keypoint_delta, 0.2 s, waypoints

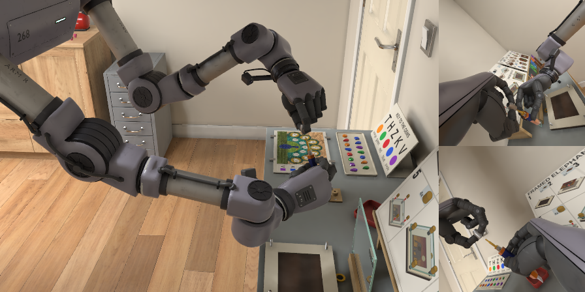R 189 520 835, 28 19 94, 90 -40 -19, 8, tips 15 34 124, 21 58 125, 5 57 125, -12 43 56, -28 40 51. L 175 458 865, 27 91 -33, -24 39 89, 2, tips 15 -33 108, 22 -57 109, 5 -45 63, -12 -42 56, -28 -39 51. Base. Camera 712, -1 49 87, 100 3 0

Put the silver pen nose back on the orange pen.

R500500500507497498492503501t504535483i499484493m500480488r500499500l500500500 L500504501502496489500499498t501494498i500506497m500500500r500500500l500500500 B500500500
